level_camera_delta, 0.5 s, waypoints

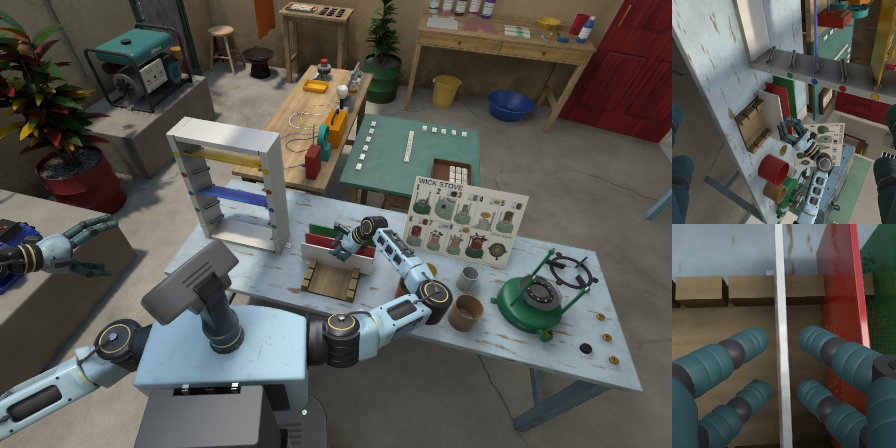R 35 982 774, -52 83 20, 28 -5 96, 16, tips 18 -17 130, 19 16 131, -19 16 131, -19 -16 131. L -541 661 518, 50 55 67, 25 -83 49, 112, tips 19 66 131, 19 -66 131, -19 -66 131, -19 66 131. Base. Camera 1098, 2 73 68, 100 -3 0

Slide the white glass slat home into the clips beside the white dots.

R500518500500500500499i500500500m500500500r500500500 L500500500 B500500500
